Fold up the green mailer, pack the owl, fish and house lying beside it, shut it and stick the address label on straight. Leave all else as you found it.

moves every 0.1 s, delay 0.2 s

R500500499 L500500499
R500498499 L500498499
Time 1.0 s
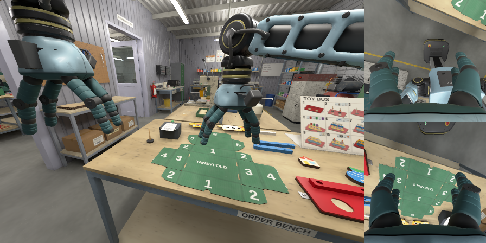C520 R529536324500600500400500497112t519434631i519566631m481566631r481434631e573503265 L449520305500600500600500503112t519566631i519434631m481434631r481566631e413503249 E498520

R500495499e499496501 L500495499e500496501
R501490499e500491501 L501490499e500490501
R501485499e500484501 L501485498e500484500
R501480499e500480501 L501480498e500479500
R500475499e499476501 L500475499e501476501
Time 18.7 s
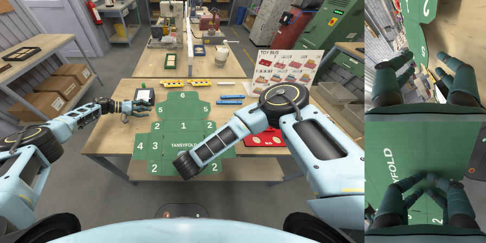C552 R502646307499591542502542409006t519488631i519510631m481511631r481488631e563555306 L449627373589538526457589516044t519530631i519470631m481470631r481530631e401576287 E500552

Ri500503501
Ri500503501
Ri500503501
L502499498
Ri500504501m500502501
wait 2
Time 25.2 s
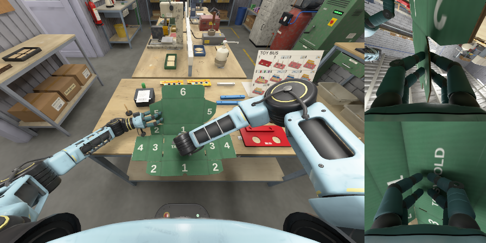C552 R501643330499587550501550413007t519488631i519511631m481512631r481488631e565552306 L471619353595493530473534590000t519508630i519494630m481493630r481507630e396593269 E500552

R508499498i500515503 L502500468532512501500
R520488496499500500500 L502501475526510501500
R543480493497500500500m500513504e540476492 L502502482518508501500t500488494m500523486r500476486
R566477489495500500500i500507502m500508502e564472482 L502502487513506501500
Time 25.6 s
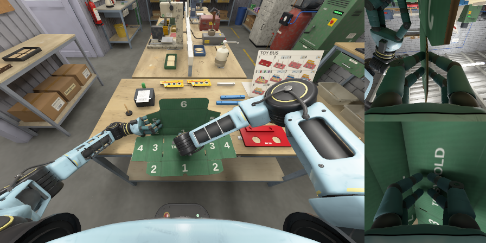C552 R502643329499587550502550413009t519488631i519513632m481513631r481488631e565552306 L471617341598484512487493599000t519507629i519494630m481493630r481506630e397596266 E500552

R584478485493500500500i500492498m500493498e591485465 L502502489511505502500
R594482482492500500500i500488497m500488497e607507443 L501502490510504502500
R598485482492500500500i500489497m500489497e606520422 L501503490510504502500
R597487482492500499500m500493498e592522407 L501504489511505502500
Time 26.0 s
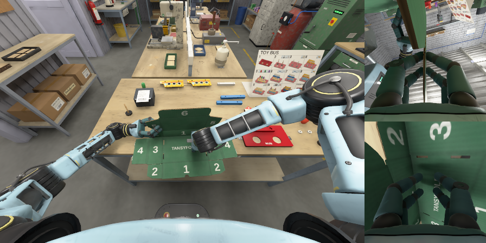C552 R521636326499589546502546411019t519488631i519524634m481524635r481488631e585544300 L471617335599484501495474596000t519506629i519493631m481493630r481506630e398596266 E500552

R585488484493500499500i500497499e566516409 L501504488512505502500
R565491487495500499500 L500505487514506502500
R541494492497500499500 L499507485518507503500
R520497496498500499500 L499511482523509506500
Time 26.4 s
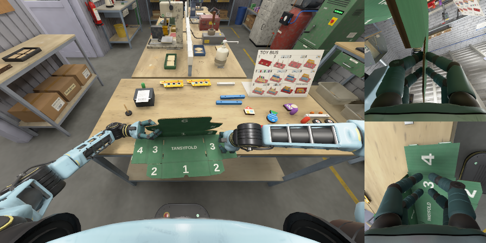C552 R553631321498593537502537407009t519488631i519513631m481513632r481488631e618551271 L471619332599487494501462592000t519506629i519493631m481493630r481506630e397596267 E500552

L499514479526511508500
L500517479528512510500t500490495i500524485m500524485r500477486
L500517481527512511500
L500514484523510510500
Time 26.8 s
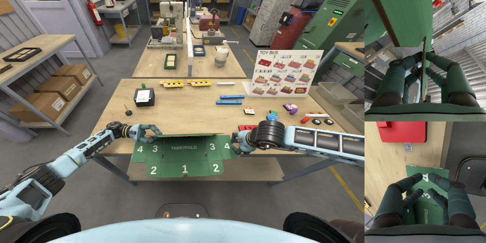C552 R564630320499594534502534406008t519488631i519513631m481512632r481488631e623552260 L471623325598498480515438577000t519506629i519493631m481493631r481506630e396595268 E500552

L500510489516507508500
L500505494509504504500
hold
R500500499
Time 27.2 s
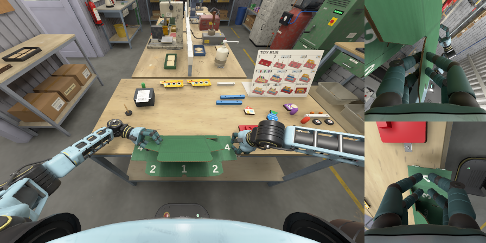C552 R564630319499594534502534406008t519488631i519513631m481512632r481488631e623552259 L471627320595514471529424558000t519507629i519493630m481492631r481505630e395594267 E500552

L499498502496498499500
L499493507488495495500t500490496r500479488
L499487514478491491500
L499482522469488488500
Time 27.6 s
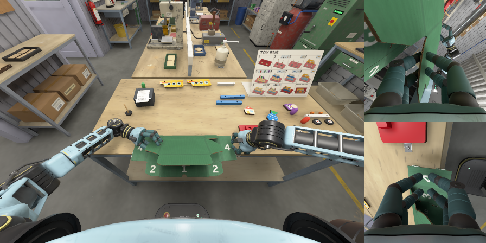C552 R564630319499594534502534406008t519488631i519513631m481512632r481488631e623552259 L471628320595515471529423557000t518507629i519493630m481492631r481505629e395594268 E500552

L499480528463485488500
L499481533460484489500e506504503
L500483535459483491500m500526484e502501502
L500487537459483493500
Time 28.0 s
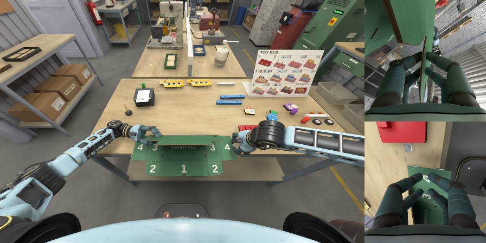C552 R564630319499594534502534406008t519488631i519513631m481512632r481488631e623552259 L471622326598496481513442580000t518507629i519493630m481493631r481505630e398596268 E500552

L500491538459484496500
L499496539459485498500
L500499539460486500500
L500503539460486501500
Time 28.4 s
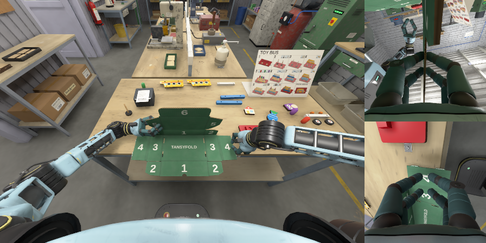C552 R564630319499594534502534406008t519488631i519513631m481512632r481488631e623552259 L471617339599484505493486599000t518507629i519493630m481493631r481506630e398596269 E500552

L500506535463487503500
L500507530469489503500
L500505520478493503500
L500503511488496502500
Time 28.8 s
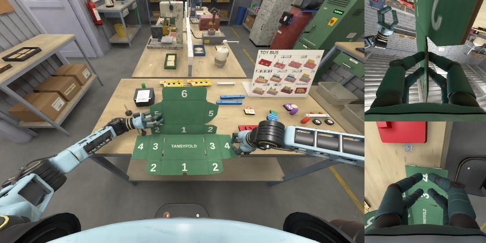C552 R564630319499594534502534406008t519488631i519513631m481512632r481488631e623552259 L471619355596494528476537590000t518507629i519494630m481493630r481506630e397592272 E500552

hold
hold
hold
hold
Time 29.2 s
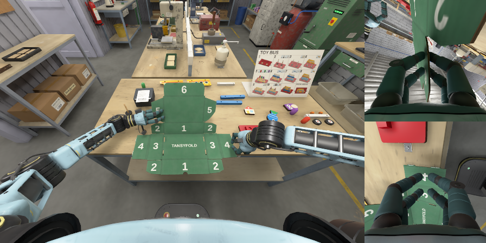C552 R564630319499594534502534406008t519488631i519513631m481512632r481488631e623552259 L471620359595501533471549582000t518507630i519494630m481493630r481507630e397591273 E500552

hold
hold
L499500498
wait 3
R499501514
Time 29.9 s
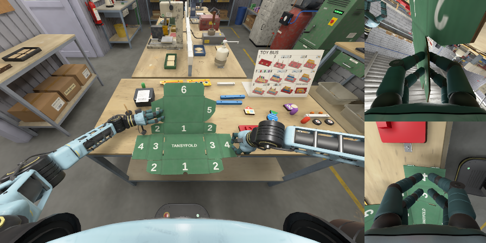C552 R564630319499594534502534406008t519488631i519513631m481512632r481488631e623552259 L471620359595501533471549582000t518507630i519494630m481493630r481507630e397591273 E500552

R497503531
R495506551
R494508562e474493549
R493509565
R494510560501501500500
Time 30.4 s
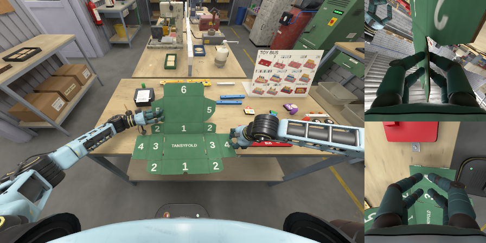C552 R563631331499594534502534406008t519488631i519513631m481512632r481488631e618551271 L471620359594501533471549582000t518507630i519494630m481493630r481507630e397591273 E500552

R495513545
R497517530
R499520515
R500522505
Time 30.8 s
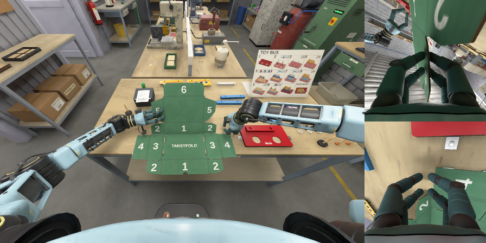C552 R561636350499594533502533406008t519488631i519513631m481512632r481488631e609551283 L471621359594501533471549582000t518507630i519494630m481493630r481507630e397591272 E500552

R500518500
R500512498
R500506489
R500502481
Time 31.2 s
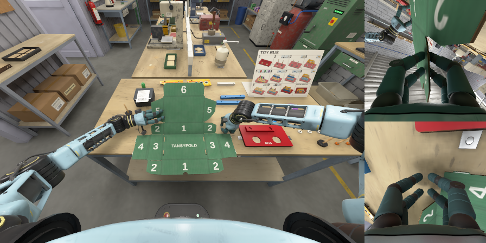C552 R560643353499594534502534406008t519488631i519513631m481512632r481488631e607554285 L471620359594501533471549582000t518507630i519494630m481493630r481507630e397591273 E500552

R500500481500501500500 L500499498500501500500
R500500487
R500500493500501500500
R499500495500501500500 L500500499500501501500
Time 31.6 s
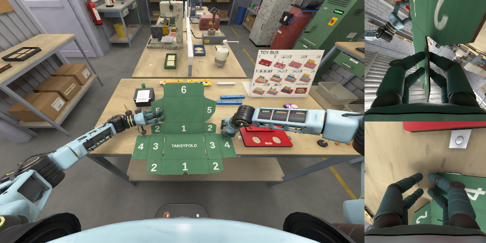C552 R560644349499594534501534406008t519488631i519513631m481512631r481488631e609555283 L471620359595501532471549582000t518507630i519494630m481493630r481507630e397591273 E500552

R499500495m500501500
R500500495500501500500e499498501
Rm500502500e498496503 L501499499500501500500
R500497498i500501501
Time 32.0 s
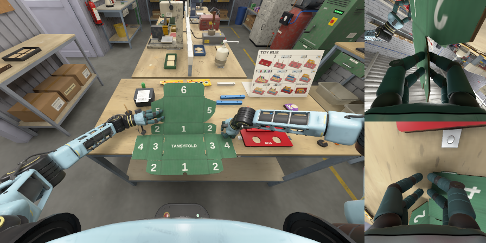C552 R560644346500594534500534406007t519488631i519512631m481511631r481488631e610555282 L471621358595501531472549583000t518507630i519494630m481493630r481507630e397591273 E500552

R500482500 L500500499
R500465501
R500458500 L500499498
R500463497
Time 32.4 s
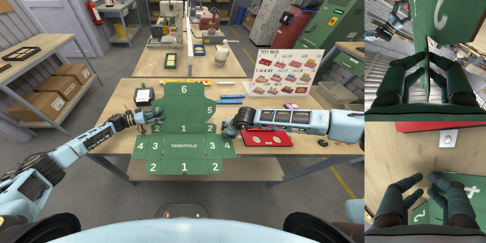C552 R560640346500594534500534406008t519488631i519512631m481512631r481488631e611551281 L471620358595501530473549583000t518507630i519494630m481493630r481507630e397591273 E500552

R500476497
hold
hold
R500499500
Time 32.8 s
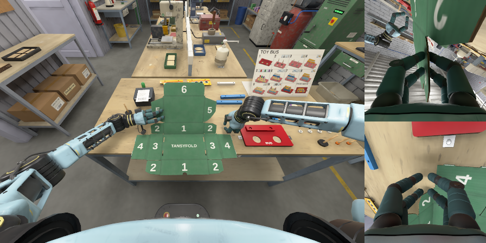C552 R560628346500594534500534406008t519488631i519513631m481512631r481488631e613548279 L471620358595501530473549583000t518507630i519494630m481493630r481507630e397591274 E500552

hold
R498499498500502500500
R491500494498509501500
R483501490497519503500
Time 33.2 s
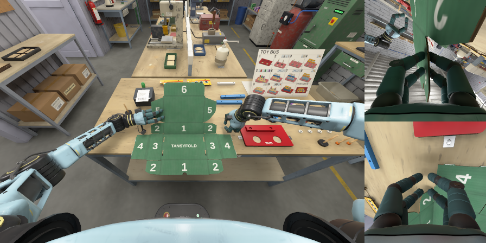C552 R560628346500594534500534406008t519488631i519513631m481512631r481488631e613548279 L471620358595501530473549583000t518507630i519494630m481493630r481507630e397591273 E500552

R473501486495530505500
R467502482494537507500
R463502480493541508500e474501526
R462502480492542508500 Li500523486r500477486
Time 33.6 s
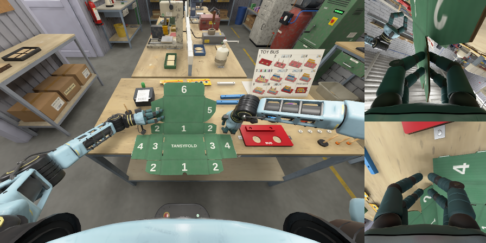C552 R556628344503595531481531407008t519488631i519513631m481512631r481488631e610548282 L471620358595501530473549583000t518507630i519494630m481493630r481507630e397591273 E500552

R463502479492542508500
R463502479492542508500
R463502479492543508500
R463502480492543508500
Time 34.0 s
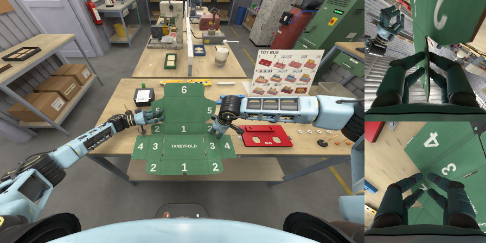C552 R541630336507598518431518430008t519488631i519513631m481513631r481488631e600550292 L471620358595501530473549583000t518507630i519494630m481493630r481507630e398591273 E500552

R463503481493542508500
R463504483493539507500e477510513
R461508490494531506500e473510514
R459513499496523505500e467513515
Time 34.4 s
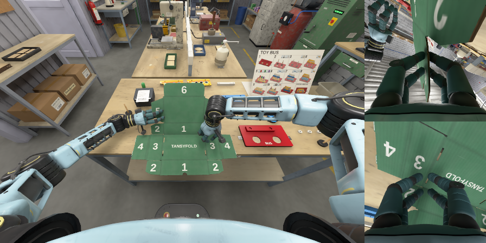C552 R528631329504600506404506472008t519488631i519513631m481513631r481488631e592554297 L471620358595501530473549583000t518507630i519494630m481493630r481507630e398591273 E500552

R459519508498513503500e462515515
R461522513
R470523513
R479521509
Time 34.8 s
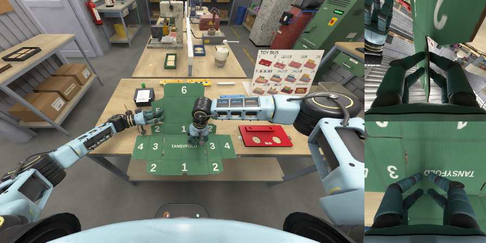C552 R514636329501600500400501498008t519488631i519513631m481513631r481488631e579558302 L471620358595501530473549583000t518507630i519494630m481493630r481507630e398591273 E500552

R490519505
R497516501
R501513500
R502510499
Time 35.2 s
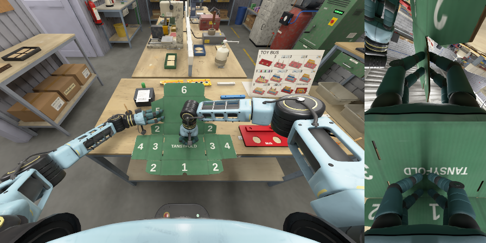C552 R507644332500600499400500499008t519488631i519513631m481513631r481488631e573563303 L471620358595501530473549583000t518507630i519494630m481493630r481507630e398591273 E500552

Rm500499500
hold
hold
R502510499 L489499501t500494498i500512494m500513493r500488494
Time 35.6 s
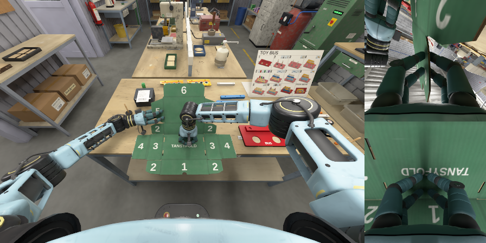C552 R506644333500600500400500499008t519488631i519512631m481512631r481488631e572563304 L471620359595501530473549583000t519508630i519494630m481493630r481507630e398591274 E500552

Rt500500501m500500501 L475499500t500501500i500501500m500499500r500499500
L459499498t500502500i500498500m500498500r500502500
Rr500498501 L450499492501499500500t500504500i500497500m500496500r500504500
L455500476502499500500t500507500i500493499m500493500r500507499
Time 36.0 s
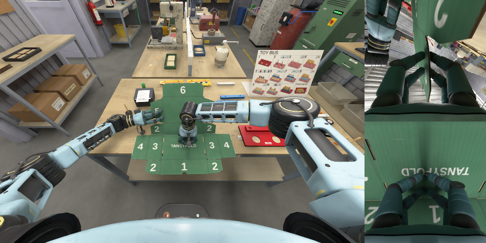C552 R505644333499600500400499498007t518489631i519513631m481513631r481489631e572563304 L467620359595501530473549583000t519509630i519492631m481492631r481508631e396590273 E500552

Rt500498501m500499501 L466500460503498499500i500492499m500493500r500508499
Rr500498501 L478499442504497499500i500494500r500505500
Rr500498501 L486499429505497499500
L491500422506497499500t500500501
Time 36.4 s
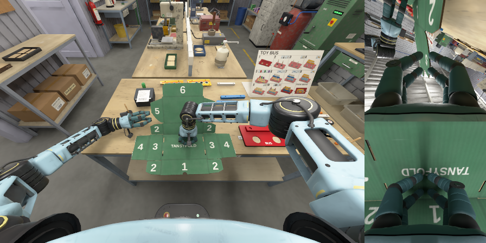C552 R506644333500600500400500498007t518488631i519512631m481512631r481489631e573563304 L452620350595500532472547583014t519516630i519486630m481486631r481515630e387587261 E500552

Rr500497501 L492501420506497499500e473462454
L493507422507496498500e480462466
L494515425507496498500
L495529429508495498500
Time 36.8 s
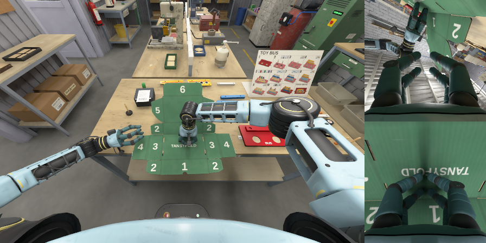C552 R506644334499600500400499498007t518488631i519512631m481512631r481489631e573563305 L448621324593497537467542585016t519516631i519484631m481484631r481517631e376574244 E500552

L496540434509494498500
L499549441510494498500
L504554449509494498500
L514559464508495499500
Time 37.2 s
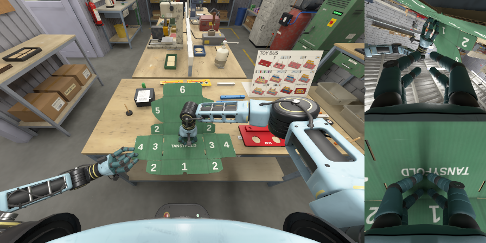C552 R506645334499600500400499498007t518488631i519512631m481512631r481489631e573563305 L446631299590491543462534586016t519516631i519484631m481484631r481517631e376574238 E500552

Ri500501501r500496501 L525560480506496499500
L539554497
Rt501498501 L550542509502499500500
Rm500501500 L559525518
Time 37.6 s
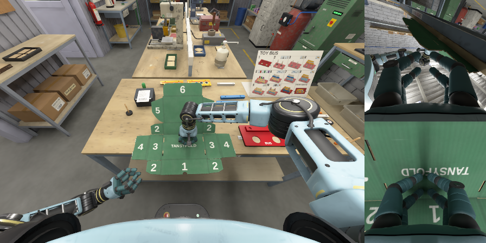C552 R506645334499600500400499498007t518488631i519512631m481512631r481488631e573563305 L451651288587484547458527587016t519516631i519484631m481484631r481517631e387594234 E500552

L562511522
Rt501498502 L553503520
L539499515
Rr500497502 L522499508
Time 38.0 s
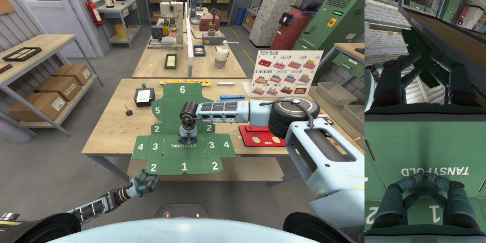C552 R506645333499600500400499498007t519488631i519512631m481512631r481488631e572563305 L468660293586483547458525587016t519516631i519484631m481484631r481517631e396604236 E500552

Rt501497502
hold
Rt501496502
hold
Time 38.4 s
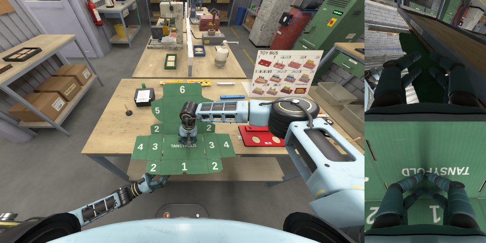C552 R506645334500600500400500498007t519489631i519513631m481513631r481488631e572563305 L478660296587484547457526587016t519516631i519484631m481484631r481517631e400607237 E500552

hold
Rt501495501m500499500
L501500501
L501500502
Ri500500501
hold
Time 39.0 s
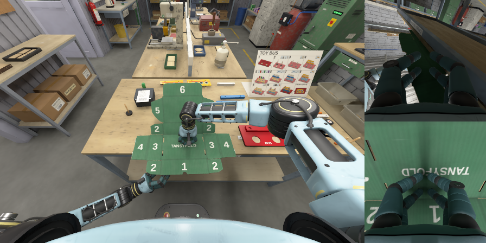C552 R506645334500600500400500498008t519488631i519512631m481512631r481487631e572563305 L478660297587484547457526587016t519516631i519484631m481484631r481517631e400607237 E500552

hold
Rt500496502 L501496499500498500500
L501492497499498499500
Rr500498501 L502488495494499494500
L503485494488502489500
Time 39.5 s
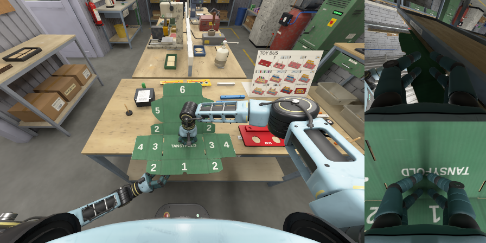C552 R506645333500600500400500499008t519488631i519512631m481512631r481487631e572563305 L478659297586484548456526586016t519516631i519484631m481484631r481517631e399607236 E500552

L504483495482504485500
L505481497478506483500e490493505
L504480499476506484500m500499501e488490506
L503480501474505485500m500498501e486488505
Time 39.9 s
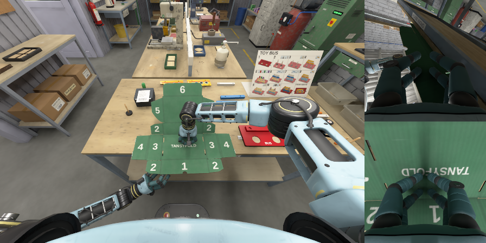C552 R506645333500600500400500499008t519488631i519512631m481512631r481487631e572563305 L478654295585480549463544582016t519516631i519484631m481485630r481517631e396605236 E500552

Rt500495501r500498501 L502479503471503489500e482482503
L502480505469502493500m500496502
Rm500501500r500499501 L501480507466501497500m500495502
Rm500501500 L501478509465501500500
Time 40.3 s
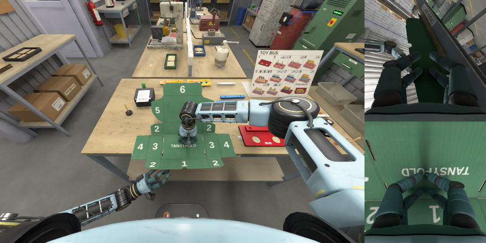C552 R506644333500600500400500499008t519488631i519512631m481512631r481487631e572563305 L479648295584482550475569568016t519516631i519484631m481487630r481517631e392601237 E500552

L503467510465500502500m500494502
Rt499496502 L507457510466500504500
Ri500501501 L508461513467500506500m500493502
Rr500500501 L506472519468500506500m500498501r500497500
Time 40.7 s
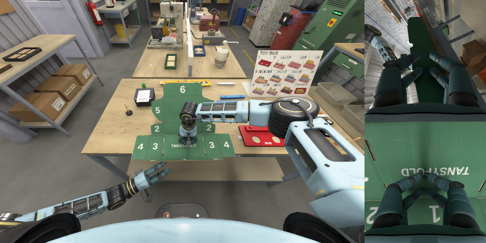C552 R506645334500600500400500499008t519487631i519512631m481512631r481487631e572563305 L479641297585502553477591534016t519516631i519484631m481487630r481517631e384590238 E500552

Rt499496502 L504485525468500507500m500501499
Rt500496502 L502492528468498507500m500503499r500495500
L502497528469496509500r500495499
Rt500496502 L503500527472494510500r500495499
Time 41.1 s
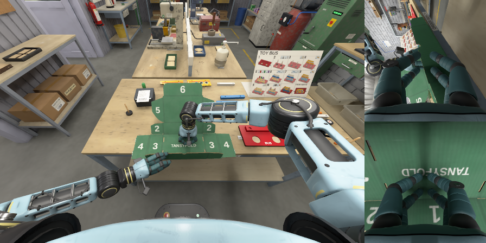C552 R506645334500600500400500499008t518488631i519512631m481513631r481488631e572563305 L481631302583528547470595495016t519516631i519484631m481481632r481519632e378580241 E500552

Rm500499500 L503502523478494510500
L503503518485495509500r500497499
L501503512492497507500
L501502506498499503500
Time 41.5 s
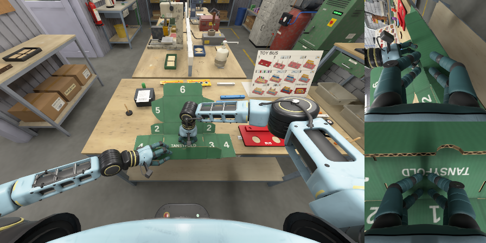C552 R506645334500600500400500499008t518488631i519512631m481513631r481488631e572563305 L482631310577552538462584462016t519516631i519484631m481484631r481516631e379580249 E500552

L500499498505502498500
R503510498 L499498490512504493500r500501500
R503508498500500500500 L498498479525507489500r500501500
R504505497500501500500 L496500471536508488500
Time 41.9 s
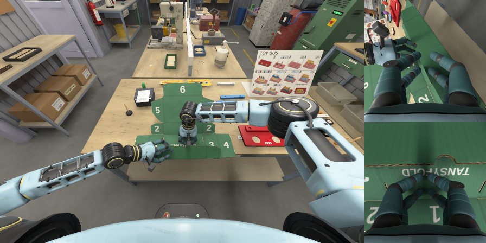C552 R506645333500600500400500499008t518488631i519512631m481512631r481488631e572563305 L482631312575556536460581458016t519516631i519484631m481484631r481514630e379581250 E500552

R504504496500502500500 L496505466544507488500r500502501
R504504495500503500500 L496512465547505489500r500503501e504514481
R504505494500503500500r500498501 L495530472549503490500e516534489
R503505495500503500500 L493546481549502491500r500503501
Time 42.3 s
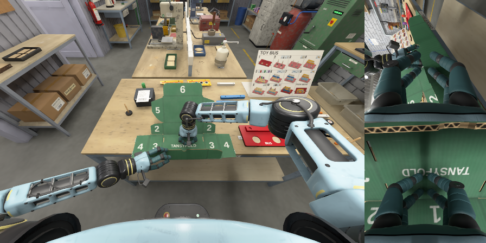C552 R506644333500600500400500501008t518488631i519512631m481512631r481489631e573563304 L480631302584527547470596498016t519516631i519484631m481484631r481514630e378579241 E500552

R503508496t501496501 L495545486544502494500r500503501
R502510497i500501500 L498532490536501497500
R502511497i500501500 L500515494522500499500r500501501
Rr500497501 Lr500499500
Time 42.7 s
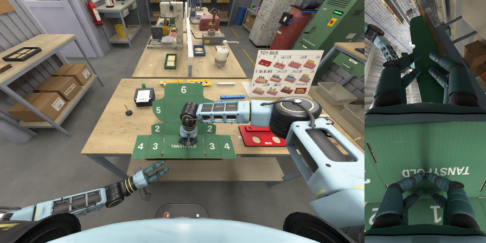C552 R507644332500600500400500504008t518487631i519512631m481512631r481489631e573563304 L478644296586490549480584551016t519516631i519484631m481484631r481517631e387595241 E500552

L501501500
Rm500501500r500497501
hold
L499499499499500501500t500495500i500504501m500505500r500495500
